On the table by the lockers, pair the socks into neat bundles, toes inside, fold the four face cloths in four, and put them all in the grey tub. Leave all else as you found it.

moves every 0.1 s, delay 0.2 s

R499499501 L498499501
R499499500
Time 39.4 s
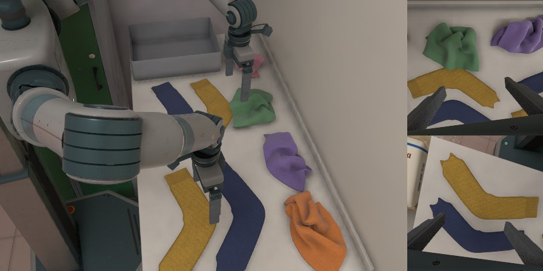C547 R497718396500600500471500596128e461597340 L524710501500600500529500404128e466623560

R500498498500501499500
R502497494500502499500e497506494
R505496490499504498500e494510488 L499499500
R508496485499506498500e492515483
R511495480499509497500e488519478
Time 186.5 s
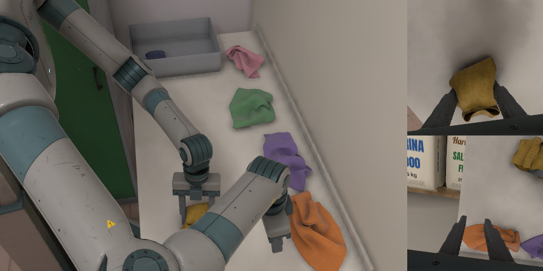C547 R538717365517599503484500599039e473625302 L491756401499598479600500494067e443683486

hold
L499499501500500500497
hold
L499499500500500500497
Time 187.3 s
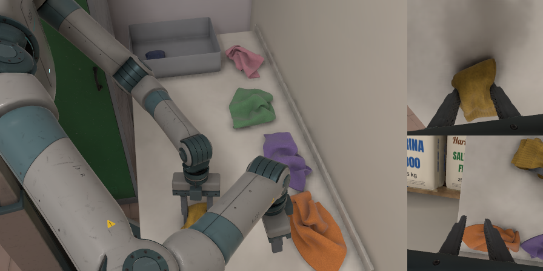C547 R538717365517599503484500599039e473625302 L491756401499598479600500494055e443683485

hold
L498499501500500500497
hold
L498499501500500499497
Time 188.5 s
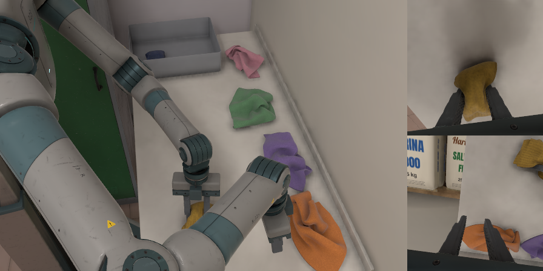C547 R538717365517599503484500599039e473625302 L491756401499598479600499494039e443684486

hold
L498499501500500500497
hold
L498499501500500500497
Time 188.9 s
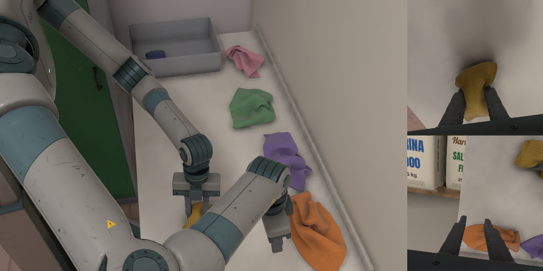C547 R538717365517599503484500599039e473625302 L491756401499598479600500495031e443684486

hold
L499499500500500499497
hold
hold
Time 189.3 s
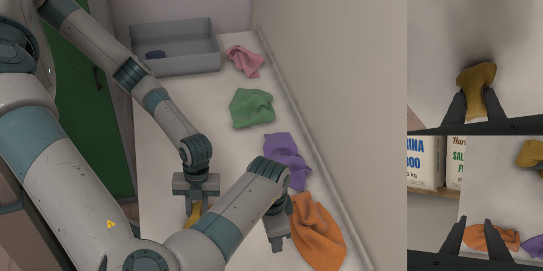C547 R538717365517599503484500599039e473625302 L490756401499598479600500495029e443684486

L499499501
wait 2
L499491502500500498500
L499481504501500496500
L500470509502501493500e507495515
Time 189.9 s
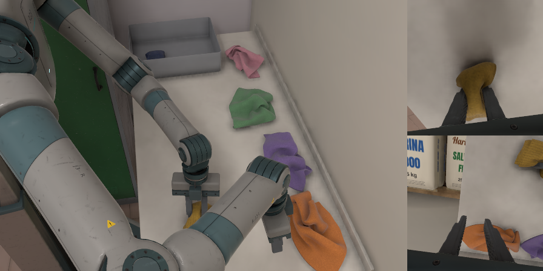C547 R538717365517599503484500599039e473625302 L490756401500598479600499495027e443684486

L500462514504502491500
L501460521505503490500
L500462526505504490500
L500465533505504490500
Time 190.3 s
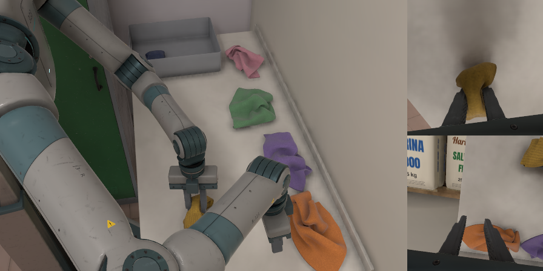C547 R538717365517599503484500599039e473625302 L491746404508598481599491493027e445683492

L500468538505504490500e507493535
L500472541505504491500e506492536
L500477541505504493500e505492535
L500484535504503495500e503493529
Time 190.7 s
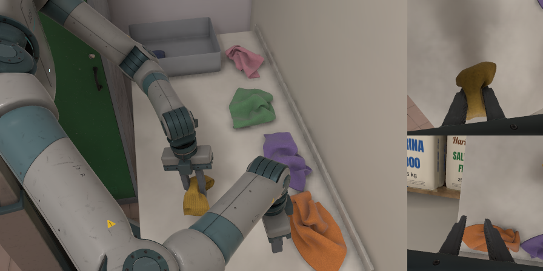C547 R538717365517599503484500599039e473625302 L492735415519597486597479488027e447681504

L499489528503502496500
L499494517502501498500
hold
hold
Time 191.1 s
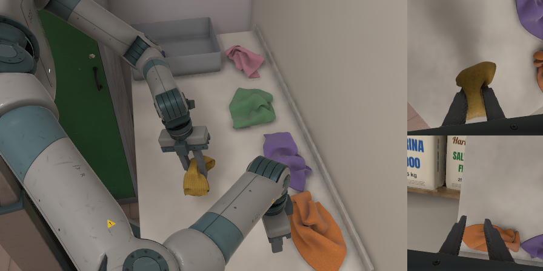C547 R538717365517599503484500599039e473625302 L492730425524596489595474484027e448680511

hold
hold
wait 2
L499498500500501499500
L500495499499502499500e499501498
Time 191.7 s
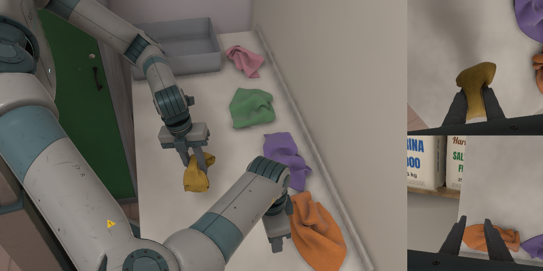C547 R538717365517599503484500599039e473625302 L493729427525596490595474483027e448679513

L503491498498503498500e496504497
L506486497497504497500e493507495
L509481496496505496500e491510494
L512477497496505495500e488512492
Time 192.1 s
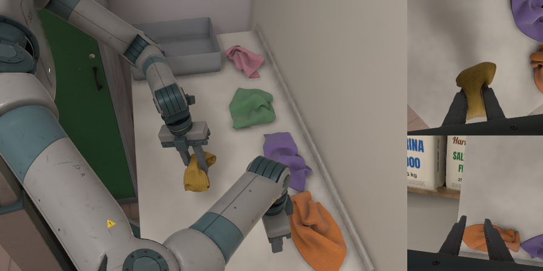C547 R538717365517599503484500599039e473625302 L493728426526596488594472482027e447680513

L516473500495506493500e486515491
L519470504495506492500e482517491
L521468511496506490500e480519490
L523468520497505490500e477520489
